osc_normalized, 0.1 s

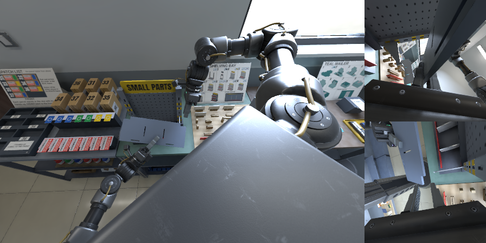R 390 -318 291, -14 43 -89, 75 -54 -38, 26. L 406 -139 216, 11 -97 23, -40 17 90, 8. Base. Head -41 56. Camera 104 -47 796, 43 -37 -83, -65 -76 0

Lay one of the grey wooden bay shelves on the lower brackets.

[0.037, -0.113, -0.091, -0.079, -0.003, 0.002, 0.53, 0.063, -0.037, -0.066, 0.035, 0.105, 0.023, 1.00, 0.000, 0.000, 0.000, 0.000, 0.000]
